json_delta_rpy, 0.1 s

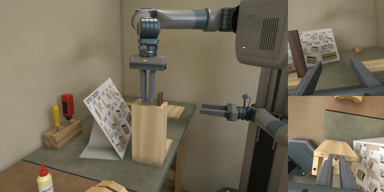R 629 -73 279, 0 -1 -100, 67 -74 0, 17. L 234 -185 137, 67 -74 -1, -74 -67 0, 76. Base. Camera 1007 619 538, -44 -85 -30, -89 46 0

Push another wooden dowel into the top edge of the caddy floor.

{"right": {"position": {"x": 0.4, "y": 0.4, "z": 3.8}}}
